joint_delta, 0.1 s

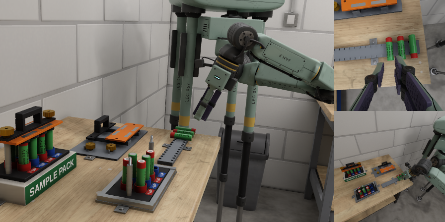R joints -47 86 65 132 68 90 30, 519 -179 898, -11 -37 -92, -88 47 -7, 20. Torso joints 581. Base. Camera 1518 -432 1165, -96 15 -25, 14 99 6

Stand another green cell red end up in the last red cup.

R394397509570462470497500 B500500500
